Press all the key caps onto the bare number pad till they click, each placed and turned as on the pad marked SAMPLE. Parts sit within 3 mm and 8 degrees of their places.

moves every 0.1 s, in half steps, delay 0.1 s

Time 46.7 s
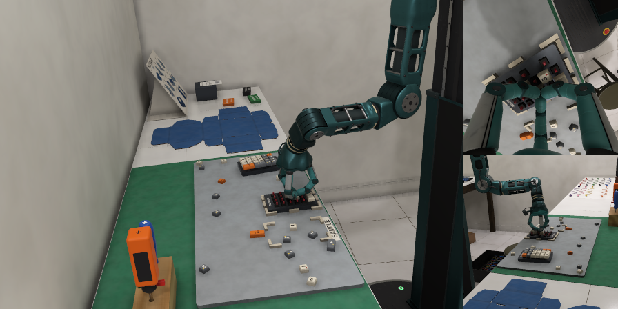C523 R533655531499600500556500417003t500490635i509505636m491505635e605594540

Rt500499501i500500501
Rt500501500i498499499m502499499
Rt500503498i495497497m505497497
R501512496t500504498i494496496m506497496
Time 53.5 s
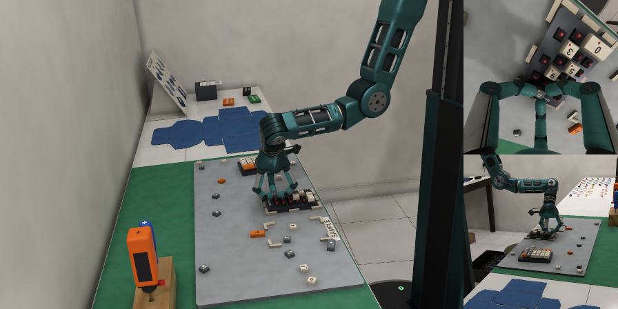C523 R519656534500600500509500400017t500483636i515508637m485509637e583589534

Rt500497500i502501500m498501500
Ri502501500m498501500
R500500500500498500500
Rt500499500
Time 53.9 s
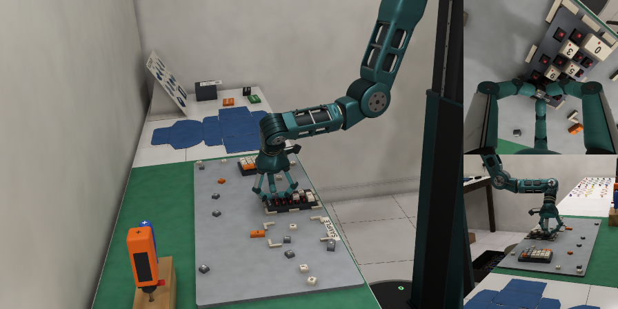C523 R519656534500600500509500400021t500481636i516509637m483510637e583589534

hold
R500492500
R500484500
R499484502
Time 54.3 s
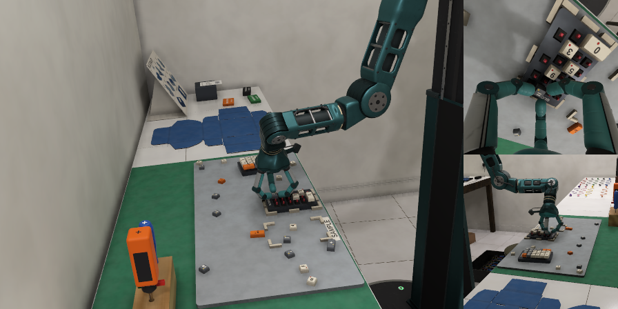C523 R519655534500600500509500400022t500480636i517510637m483510637e583589534

R499490502
R499496502
hold
hold
hold
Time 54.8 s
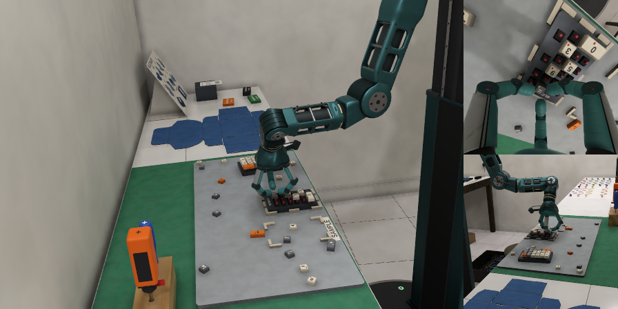C523 R518653535500600500509500400022t500480636i517510637m483510637e583589535

Rt500505501i495497500m505497500
hold
Rt500505500i495497499
Rt500505499i495497499m505497499
Rt500504500
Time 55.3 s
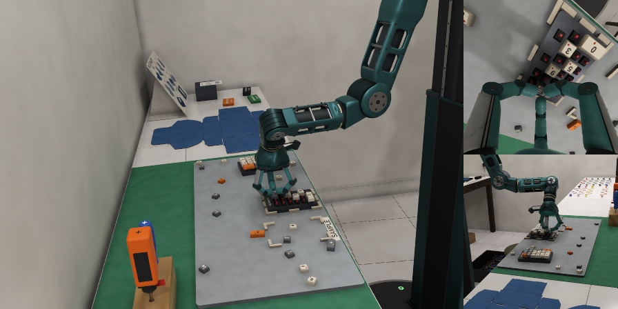C523 R518653535500600500509500400012t500486637i512507637m487507637e583589535

Rt500501499i497499498m503498498
Rt500501500i499499500m501499500
Rt500501499i498499499m501499499
Rt500503498i496498498m504498498
R500502500t500501500i499500500m501500500
R500504500t500502500i498499499m502499499
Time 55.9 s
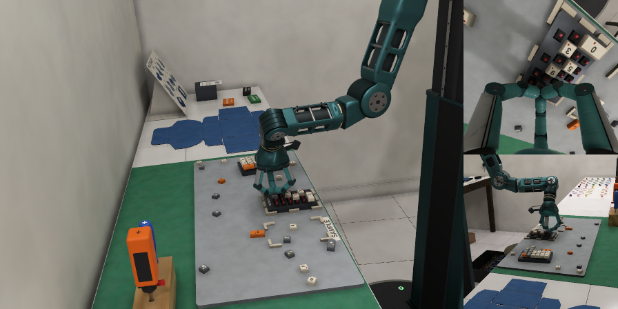C523 R518653535500600500509500400003t500489635i508505635m492505635e583589535

R500504500t500500501i501501501m499501501
R500508500t500500501
R500512500
R500514500
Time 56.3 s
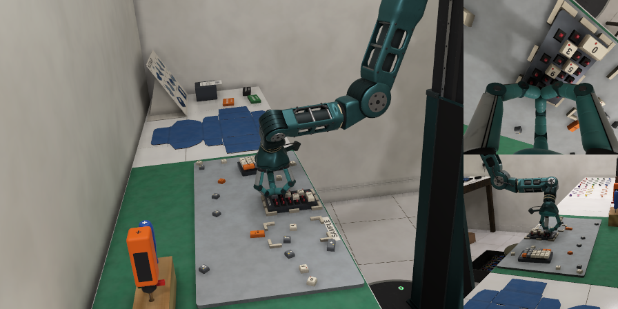C523 R519655535500600500509500400002t500490636i508505636m492505636e583589535

R500516500t500499501m500500501
R500516500i501501501
R500516500i501501502
hold
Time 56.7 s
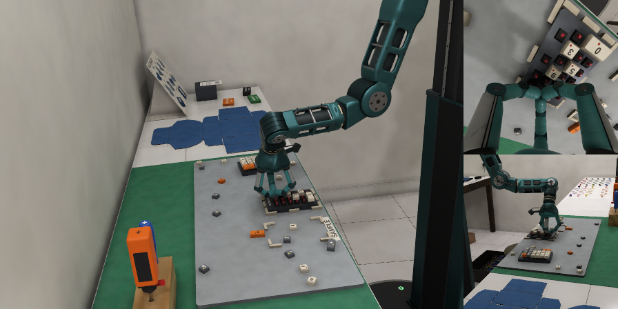C523 R518656535499600500509500400002t500491635i508505635m492505635e583589534

Rt500498502
Rt500501500i499499500m501499500
R503508491501496498500t500502499i496498498m504498498
R505496472501486498500t500503498i495497497m505497497
R510486442498472499500t500501499i497498498m503498498
R511478413500458500500t500496501i502501500m498501500
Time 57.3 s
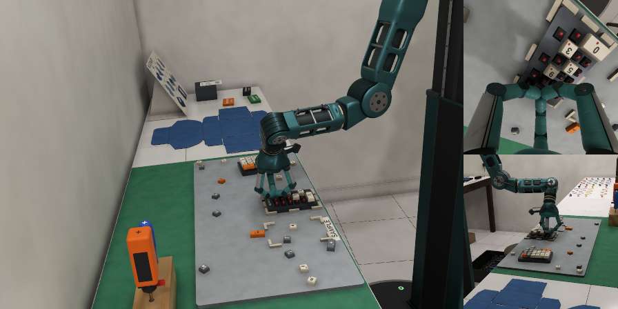C523 R519655532500600500513500401001t500491635i508505635m493504635e584590534

R516478387500446500500t500490502i508505501m492505501
R517482371500438500500t500489502i510506502m490506502
R518486362498434499500t500492501m491505502
R519490360499432497500
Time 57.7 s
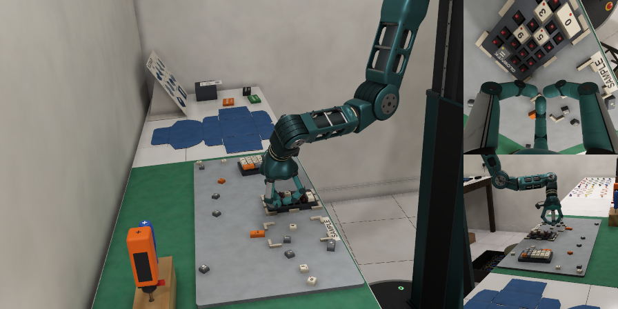C523 R522651511500600501548501412015t500483636i514508635m487508635e587590528

R517492360498432499500
R518494358498432499500
R520496359498432499500
R520498359497432501500
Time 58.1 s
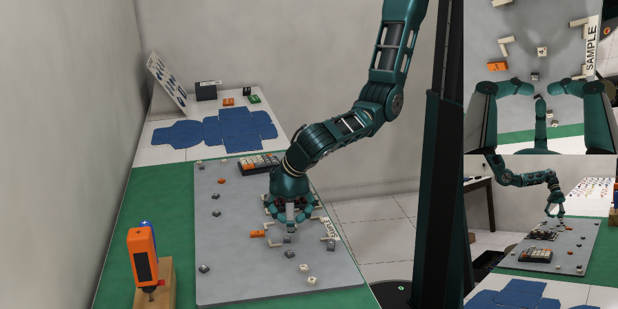C523 R525650482500600501583500445025t500479636i518510637m482510637e586587518

R517502366497436501500
R514506382496444501500
R510510410496458501500
R508514441498472499500
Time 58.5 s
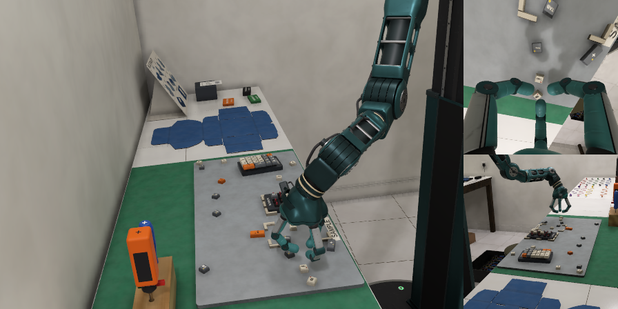C523 R529650454500600501599500487025t500479636i518510637m482510637e584581505

R503512467498482499500
R500506487498492499500
R499504497500496500500
hold
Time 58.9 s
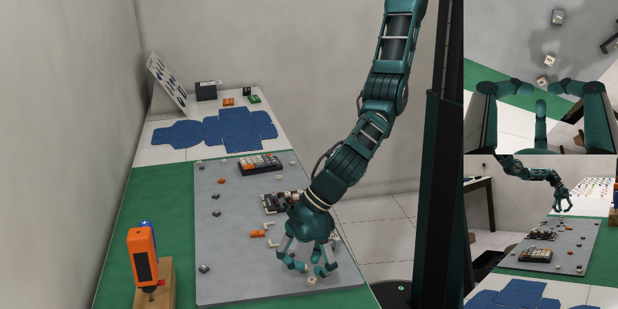C523 R530652445500600500600500502025t500479636i518510637m482510637e583577499

R499500502500500500500
hold
hold
R500500500
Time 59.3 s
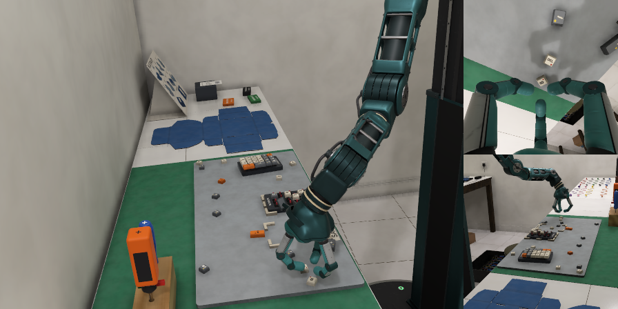C523 R530652446500600500600500503025t500479636i518510637m482510637e583577499

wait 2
R502520501
R502540501
R502544501
R500534500
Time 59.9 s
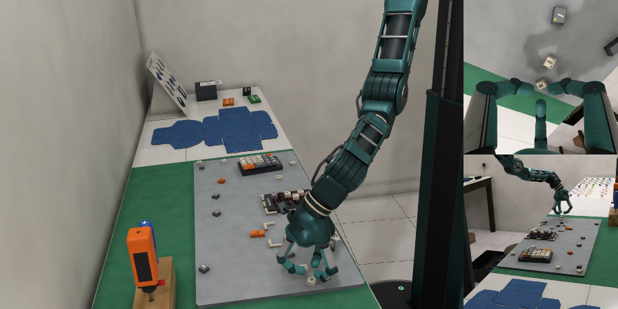C523 R531656446500600501600500503025t500479636i518510637m482510637e582576498

R500522500
R498510499
R500504500
hold
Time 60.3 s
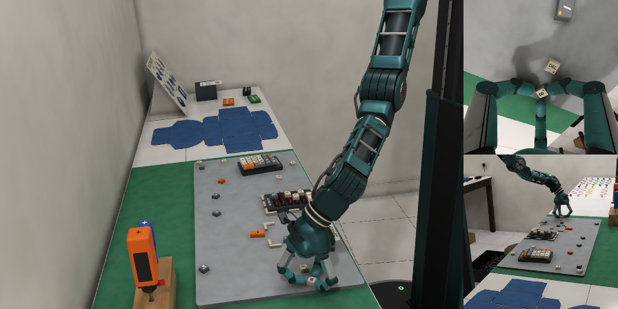C523 R531661446500600500600500503025t500479636i518510637m482510637e580574495

hold
Rt500503500i497498500m503498500
Rt500506500i495497500m505497500
hold
Rt500504500i495497500m505497500
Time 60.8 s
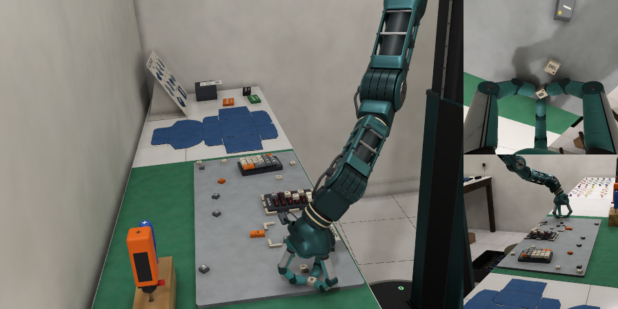C523 R531662446500600500600500503020t500482636i516509637m484509637e580574495

Rt500500499i498499498m502499498
Rt500502497i496497496m505497496
hold
hold
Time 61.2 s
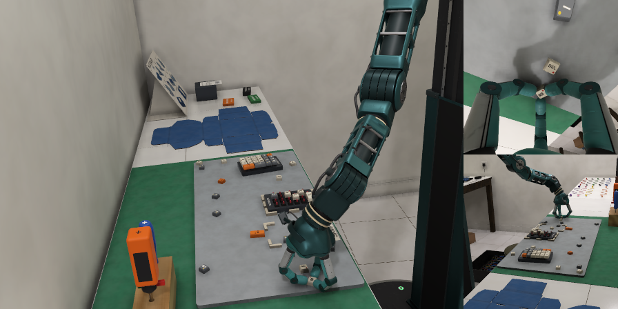C523 R531662446500600500600500503017t500483637i514508637m486508637e580574495

Rt500503498i495497497
hold
hold
R499492502500504500500
R499484508499506502500
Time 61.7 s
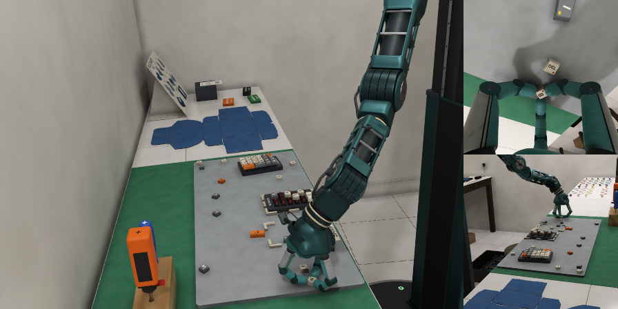C523 R531662446500600500600500503017t500483636i514508636m486508637e580574495

R498472529499512502500
R497464556500520500500
R498462586501528498500
R497466611501534498500t500504498m506496496
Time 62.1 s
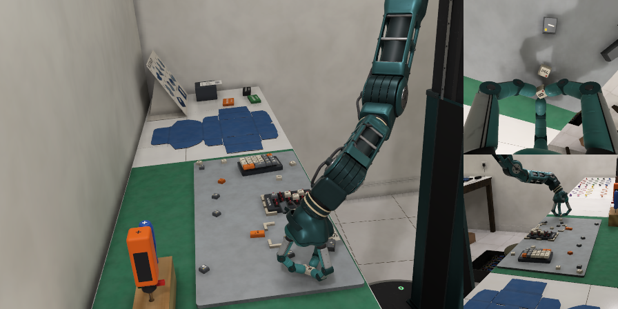C523 R530656451499600500600501494017t500483636i514508636m486508637e584580503

R497472624501538498500i494496496m507496495
R496478628501540498500i493496496
R496484628501542498500
R494488627502542501500
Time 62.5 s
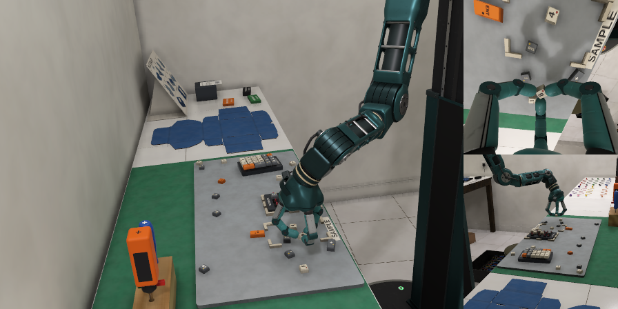C523 R530650475500600499595500469017t500483636i514508636m486508637e590589519

R495492625502542501500
R496494628503542499500
R496496628503544499500
R497500624502542501500
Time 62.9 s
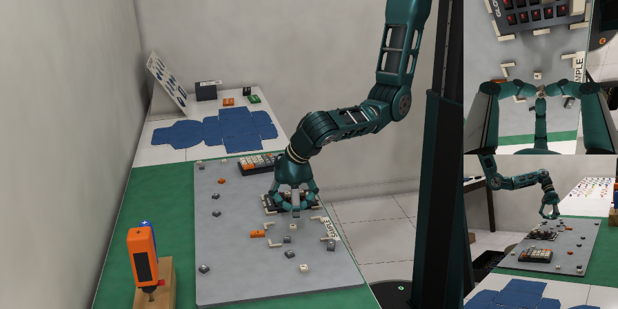C523 R529648501500600499581499442017t500483636i514508636m486508637e596592531

R497504611502538501500
R497506594504532501500
R496508566504524501500
R498510544502514501500
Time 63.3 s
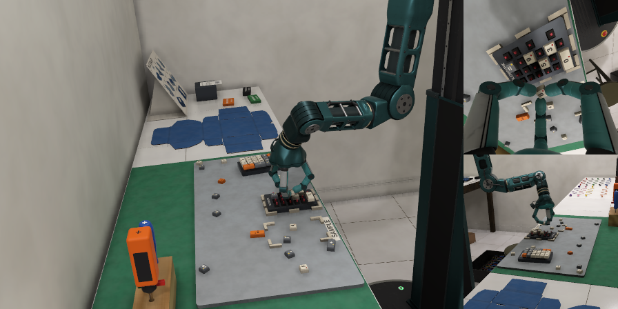C523 R528649525500600499562500422017t500483636i514508636m486508637e600593537

R500510523500508500500
R501506509
hold
hold
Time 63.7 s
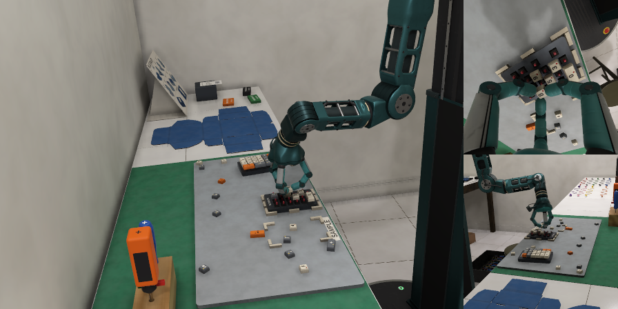C523 R528650531500600500557500417017t500483636i514508636m486508637e600594539

hold
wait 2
R500510500
R500520500
R500524500
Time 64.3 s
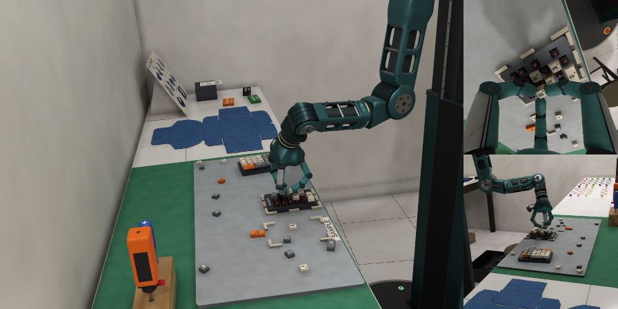C523 R528652531500600500557500418017t500483636i514508636m486508637e600593539

R498518499
R498512499
R500506500i495496497m505496496
Rt500501499i498499499m502499499
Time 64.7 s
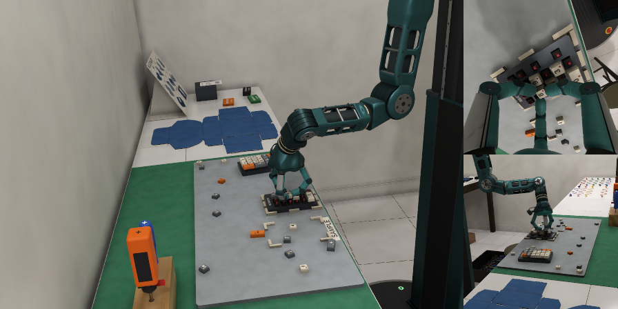C523 R528655530500600500557500418017t500483636i514508636m486508637e600593538

Rt500499500i501500500m499500500
Rt500498500i501501500m499501500
Rt500498500i502501500m498501500
Rt500498500i503502501m498501500
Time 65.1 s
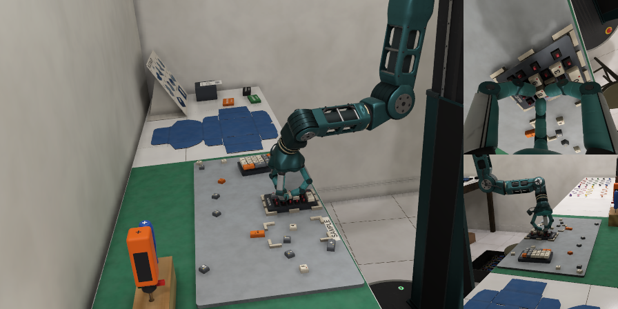C523 R528655531500600500557500418018t500482636i514508636m485509637e600593538

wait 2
R500500500i502501501
R502494501i502501501
R502488501i502501501
R502490501m499500500
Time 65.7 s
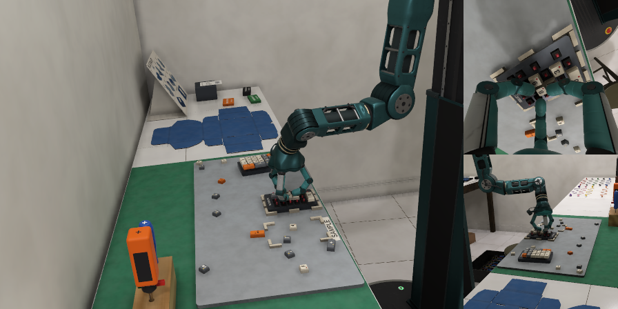C523 R528655531500600500557500418022t500480636i517510637m483510637e600593538

hold
R500498500i499500500
hold
Rt500503500i497498499m503498499
Rt500505500i495497499m505497499
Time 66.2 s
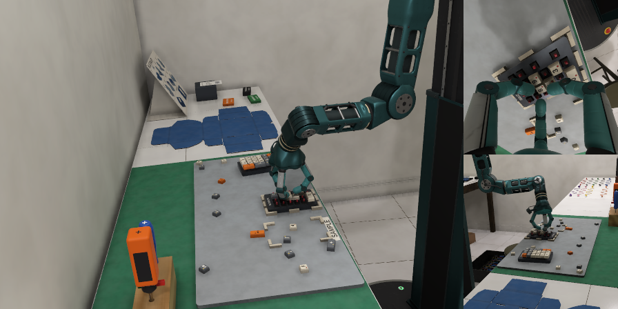C523 R528653531500600500557500418023t500480636i517510637m483510637e601594539

R500502500501500498500i495497500
Rt500504500i496498500m504498500
R500502500t500504500i496498500m504498500
R500504500t500504500i496498500m504498500
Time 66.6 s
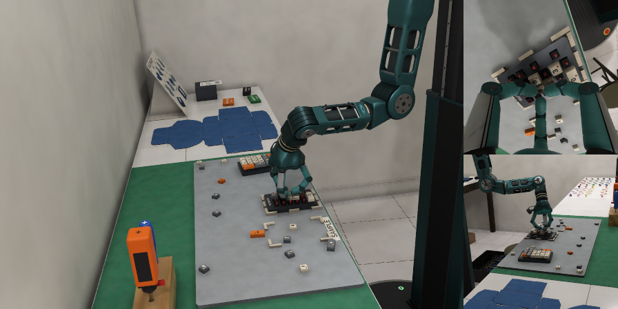C523 R528654531501600500557500418012t500485636i512507637m487507636e600593538

R500506500t500499500i499499500m501499500
R500510500t500502499i496498498m504498498
R500514500t500500499i499500500m501500500
R500514500t500503499i497498498m503498498
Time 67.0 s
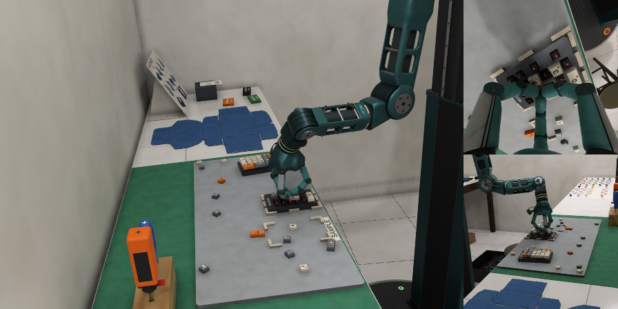C523 R528655531500600500557500418006t500487636i509505636m490506636e600593538

R500516500t500503498i495497497m504498497
R500514500t500504498i494497496m505497496
hold
Ri495497498
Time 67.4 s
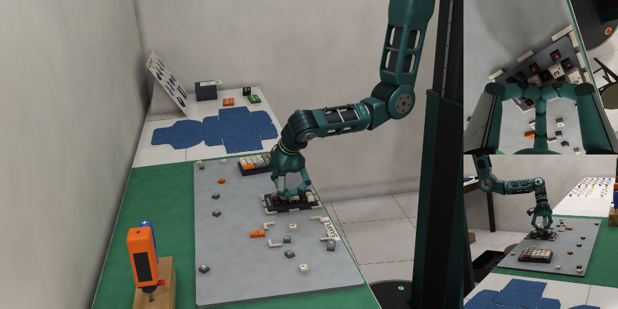C523 R528656531500600500557500418001t500491633i508505634m492504634e600593538

hold
R501510498
R501498490500502500500
R499486478500504500500m504498498
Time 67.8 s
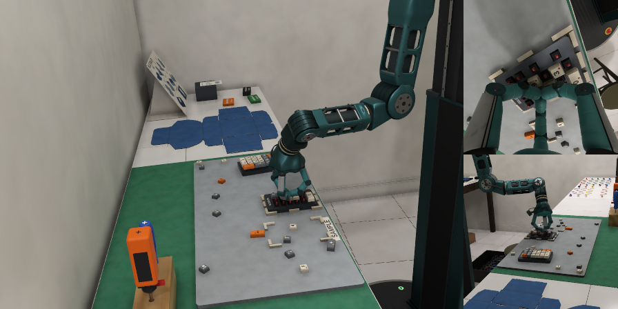C523 R528656531500600500557500418001t500491634i508504634m493504634e600593538

R496474456500506500500t500498501i500500499m500500499
R496468433500508500500t500493502i506504502m494504502
R497474412500512500500t500489503i511506502m489506503
R496484403501512498500t500490502m490506503
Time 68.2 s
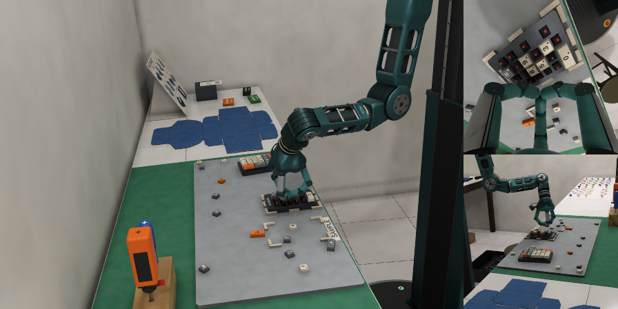C523 R528651520500600500552500415006t500487635i509505635m491505634e597593536

R495494409499512497500
R495502424498510499500i503502501
R497510448498508499500
R498514470
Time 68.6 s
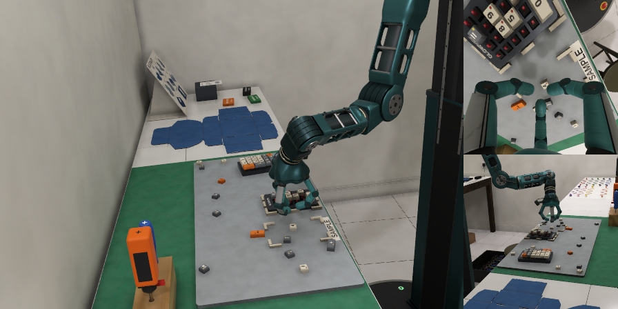C523 R527650502500600500545500411024t500479637i517510636m482510637e589590527

R500512487500502500500
R501508496
R501504498
hold
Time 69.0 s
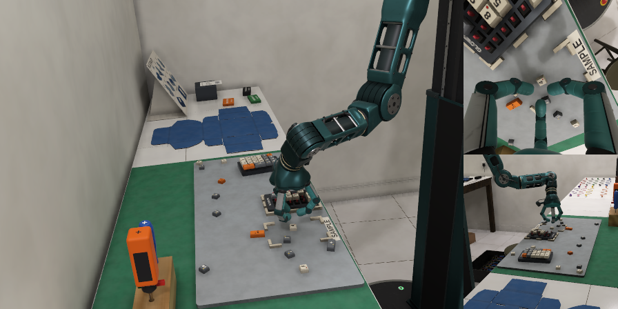C523 R527652500500600501544500410025t500479637i518510636m482510637e587589524

hold
hold
hold
R499504502500486500500
R499510502500472500500
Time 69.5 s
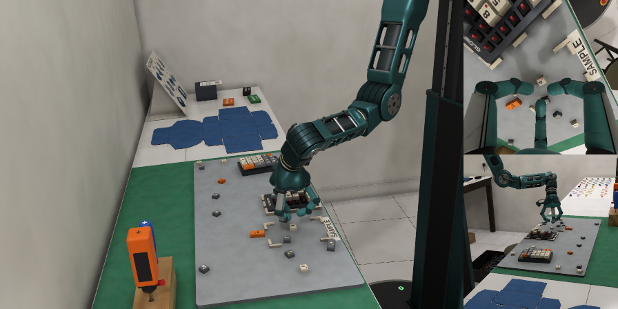C523 R527652500500600500545500411025t500479637i518510636m482510637e587589524

R501514503500464500500
R502512501500462500500
R502512501500462500500
R502512501500462500500
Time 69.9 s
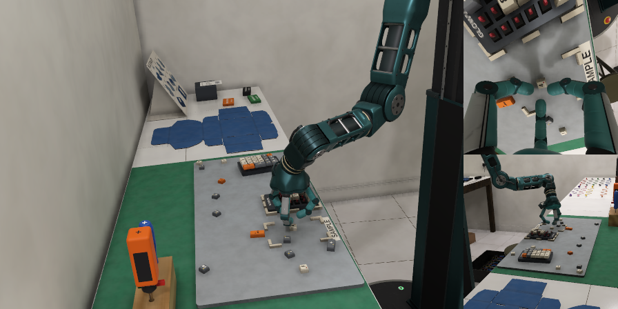C523 R527655500500600501566500425025t500479637i518510636m482510637e590590526

R502514501498464499500
R502514501497466501500
R500520500499478502500
R501526503
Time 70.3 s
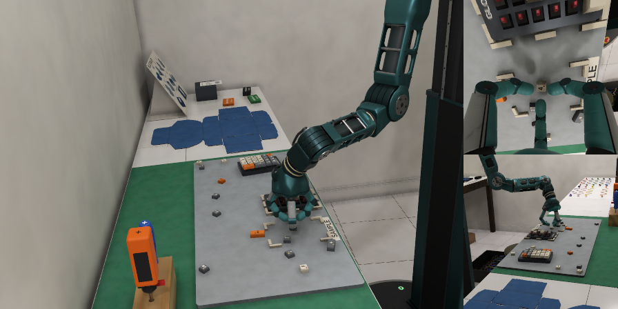C523 R527658500500600500583500444025t500479637i518510636m482510637e593591529

R500520500
R500512500
hold
hold
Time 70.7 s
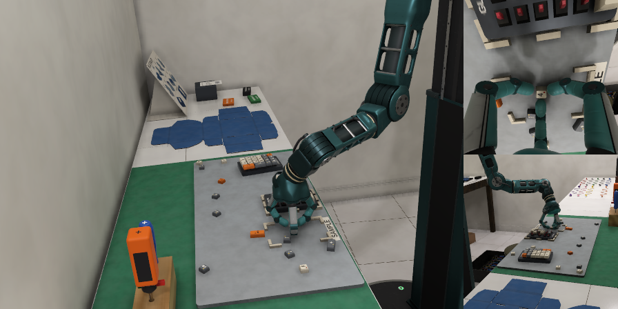C523 R527662500500600500584500445025t500479637i518510636m482510637e594592529

hold
R500500500t500506500i496497500m504497500
hold
Rt500506500i496497500m504497500
Rt500499500i499500500m505497500
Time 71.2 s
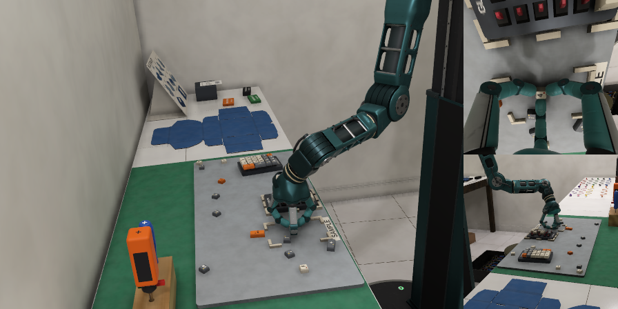C523 R527662500500600500583500445017t500483637i515509637m485509637e594592529

Rt500500499m501500499
Rt500502498i496498497m503498498
Rt500504497i494497496m504498496
Rt500504498
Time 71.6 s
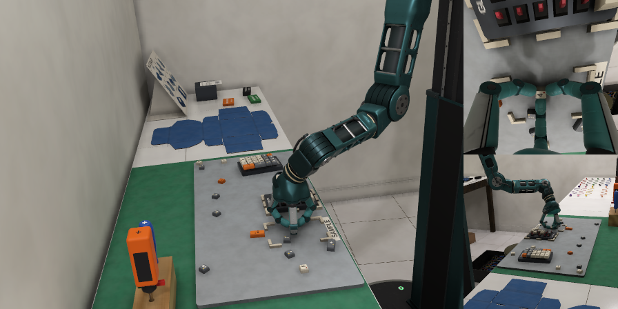C523 R527662500500600500583500445017t500483637i515509637m487508637e594592529

hold
hold
R501490504500498500500
R502476513498496499500
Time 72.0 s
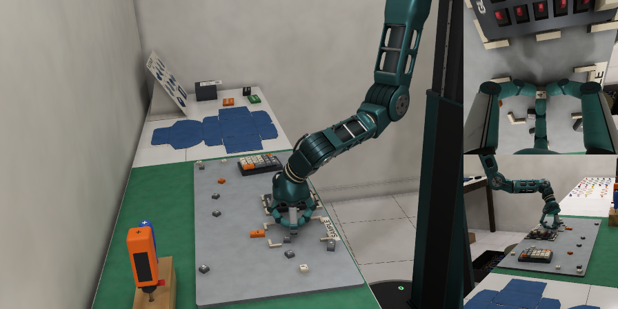C523 R527661500500600500583500445017t500483637i515509637m487508636e594592529

R506464532500494500500
R512458551500492500500
R517458572500490500500
R521462586500490500500t500505497i493496495m505497497
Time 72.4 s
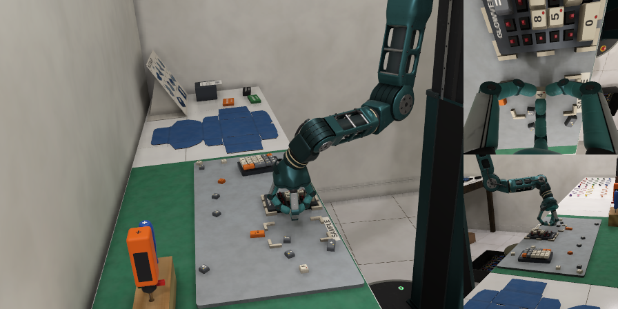C523 R529654508500600500586500449017t500483637i515509637m487508636e598593534

R520472583502490501500i492496495m506497497
R517484572503492499500t500506496m506496496
R512498551501494498500t500505497m505497497
R508506532500494500500t500504497i494497496m504498497
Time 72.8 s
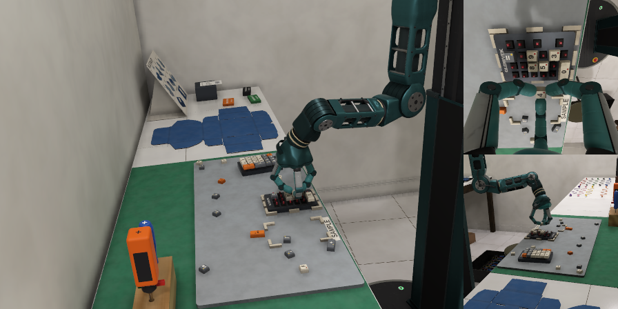C523 R533649524500600500589500455016t500483637i515509637m487508636e608594541

R503508516
R502506505
R500504500
hold
